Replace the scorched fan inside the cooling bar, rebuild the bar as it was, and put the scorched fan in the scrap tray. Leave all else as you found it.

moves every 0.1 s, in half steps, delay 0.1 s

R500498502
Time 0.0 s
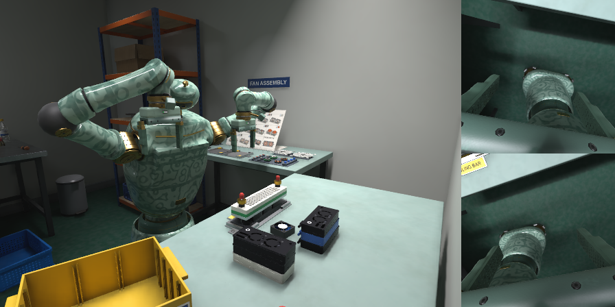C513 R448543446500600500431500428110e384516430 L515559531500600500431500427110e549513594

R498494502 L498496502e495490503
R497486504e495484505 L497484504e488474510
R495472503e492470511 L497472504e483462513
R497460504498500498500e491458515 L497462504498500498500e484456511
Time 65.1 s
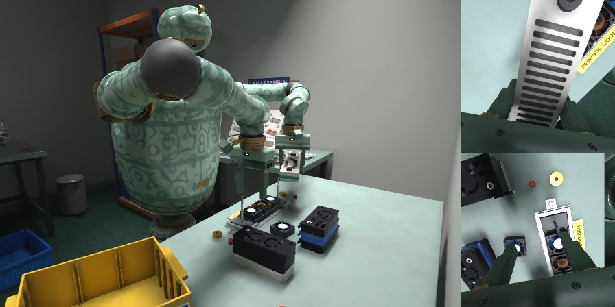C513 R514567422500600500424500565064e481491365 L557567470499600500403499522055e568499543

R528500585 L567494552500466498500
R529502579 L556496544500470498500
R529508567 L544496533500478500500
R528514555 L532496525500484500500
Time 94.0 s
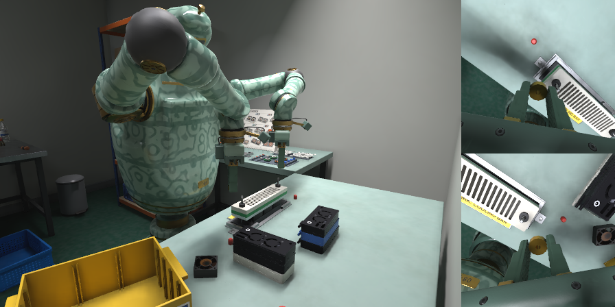C513 R501564420499600500513500401025e471480360 L545564472500600501485501401024e567486539

R536498526500480498500 L482498460498474502500
R520498514 L490498478498486500500
L497500493
R500500500
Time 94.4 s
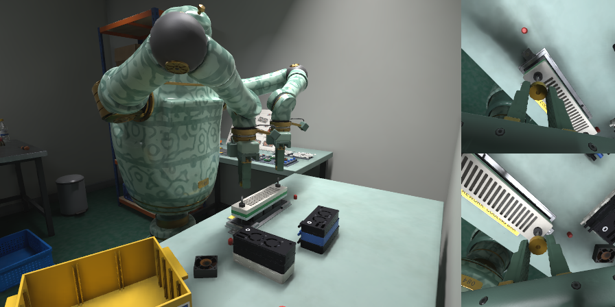C513 R508564425500600500524500403025e478480366 L542564464500600500501500400024e567483528

hold
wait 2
R494512501 L498510502
R489524502 L496522501
R489526502 L496526499
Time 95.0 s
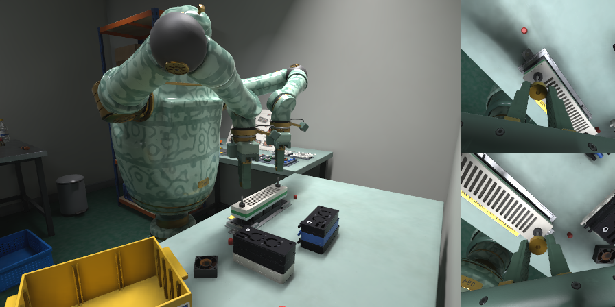C513 R507565425500600500524500403025e479481366 L541565464500600500501500400024e568485527

R494522501500498500500 L498524500
R496518499 L500518500
R498516502 L500514502
L498508502
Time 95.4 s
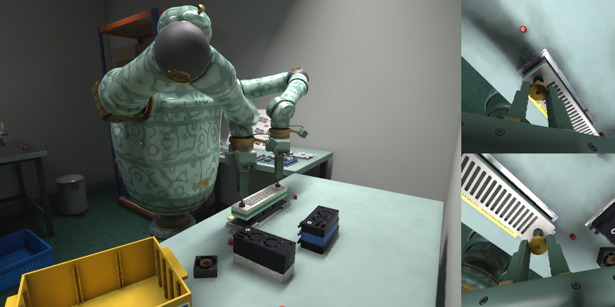C513 R506570425500600500525500403025e480484366 L541570464500600500501500400024e568488526

R500502500 L500504500
L500500500
hold
R500502500
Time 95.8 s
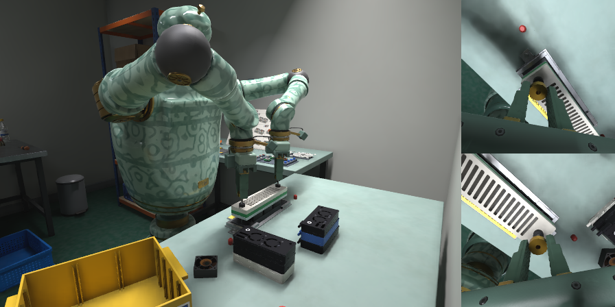C513 R506571425500600500525500403025e480484366 L541571464500600500501500400024e568488526

R500510500 L500508500
R500516502 L500518500
R500518502 L500520500
R500518500500508500500 L500516500500508500500
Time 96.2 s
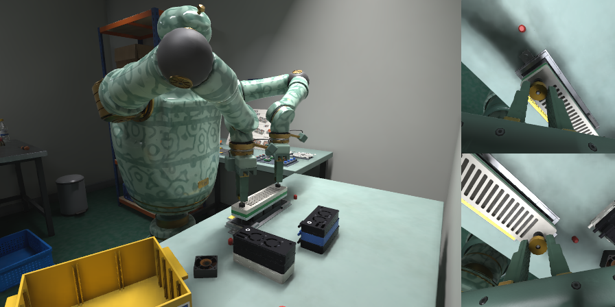C513 R506574425500600500525500403025e481486366 L541574464500600500501500400024e569490525

R500510500500550500500 L500508500498550500500
R498502500500594500500 L500504500498594500500
R498502500500616498500 L500504500500614498500
R498502500500620500500 L500504500498620498500
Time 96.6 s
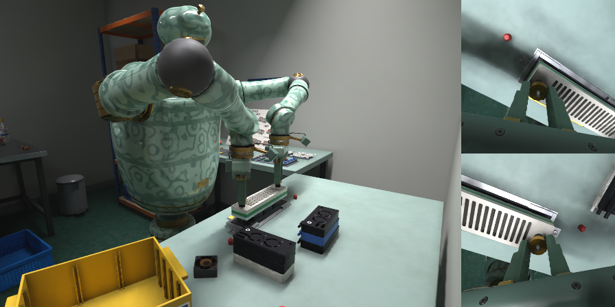C513 R506575425500600500479500402025e481489366 L541575464500600500457500410024e569493526

R498502500502620500500 L500504498498622498500
R498502500502620500500 L500504498500622498500
R498502500502622500500 L500504498500622498500
R498500500502622500500 L500504498498620498500
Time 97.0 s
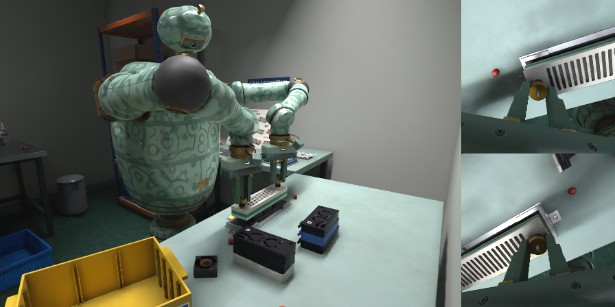C513 R506575425500600500406500465025e479498362 L541575464500600500401500488024e569498528

R498500500500620500500 L498504498498620498500
R498500500500620500500e491546492 L498504500498622498500
R500500500500620500500 L498504500498622498500
R500500500500620500500 L498504500498622498500
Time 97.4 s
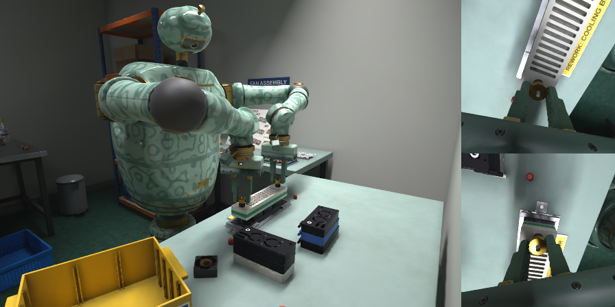C513 R506575425500600500409500540025e478505361 L541575464500600500421500561024e570502529

R498500502500622500500 L498504500498622498500
R498500502500620500500 L498504500498620498500
R498500500502618500500 L498504500498620500500
R500500500502620500500 L498504500498622500500
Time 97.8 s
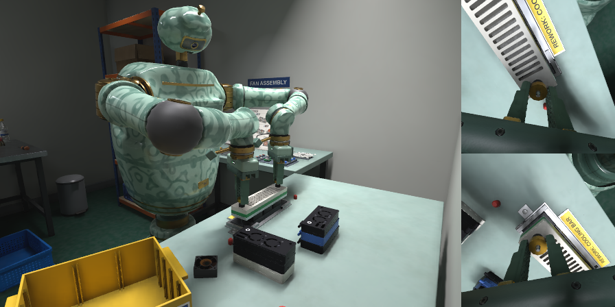C513 R506575425500600500474500597025e476513360 L541575464500600501497499600024e570506529

R500500500500620500500 L498504502498622498500
R500500502500620500500 L498504502498622498500
R498500502502620500500 L498504502498622500500
R498500502502620500500 L498504502500622500500
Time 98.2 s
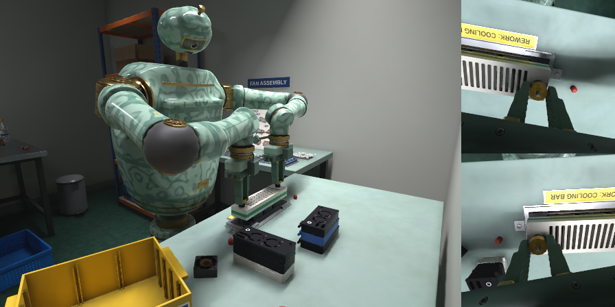C513 R506576425500600500559500581025e474522361 L541575464500600500576500565024e569511530

R498500502502620502500e493530507 L500502502500622498500
R498500502502620502500e497514504 L500502502498622498500
R500500502500620502500e500504502 L500502502498622498500
R500500500500612502500e500498500 L500502502500612498500
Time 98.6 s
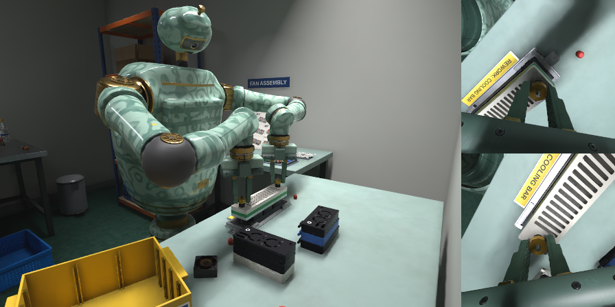C513 R506576425500600500600500494025e472528362 L541575464500600500596500471024e568517532

R498500500500570500500 L500502502500572498500
R498500500500524500500
R498500500500504502500
hold
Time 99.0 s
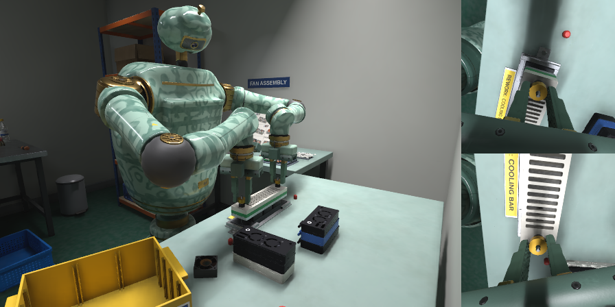C513 R506576425501600500593499463025e472528362 L541575464500600500582500442024e568518532

R500500500500500500512 L500502502500502500512
hold
R500500502
hold
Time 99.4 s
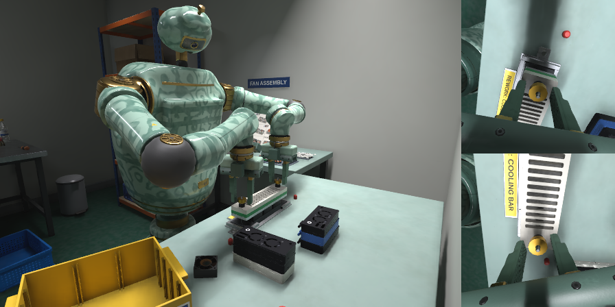C513 R506576425501600500593500463037e472528362 L541576465499600500581500442036e568519532

R498500500500492500500 L500500502500490498500
R500500500500450500500 L500500500500450500500
R500498500500406500500 L500498500500406502500
R500498502500384500500 L500498500500386502500
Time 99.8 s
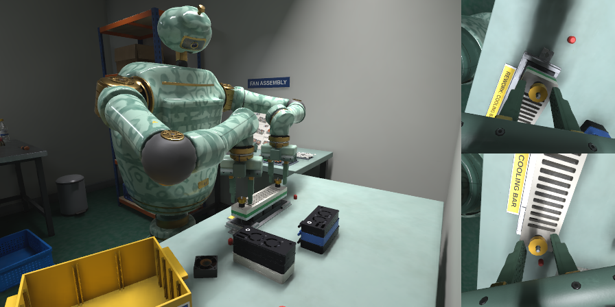C513 R506576425500600500599500487037e473527362 L541576464500600500593500464036e568518532

R498500500500380500500 L498500500500380500500
R498500500500380500500 L498500500500380500500
R500498500500382500500 L500498500500380502500
R500498502500380498500 L500498502500380502500
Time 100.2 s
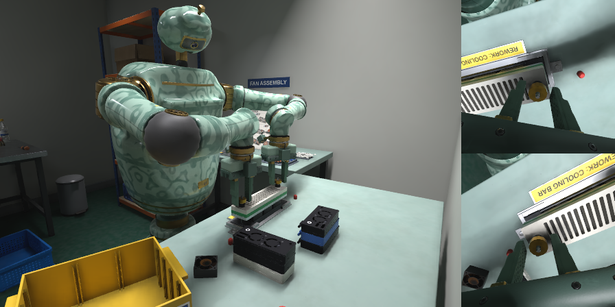C513 R506576425500600500565500576037e475515360 L541576464500600500581500558036e569512531

R500498502500380498500 L500500502502380502500
R500498500500380500500 L498500500502380502500
R500500498500382500500 L498498500500380502500
R500500500500380500500 L500498500500380502500
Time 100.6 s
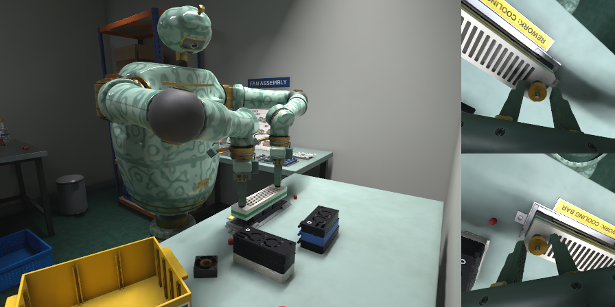C513 R506576425500600500492500600037e477509361 L541576464500600500516500599036e569508530

R498498502500380500500 L500500500502382502500
R498498500500380500500 L500500500502380502500
R500500500500382500500 L498498500502380500500
R500500500500382500500 L498498500502380500500
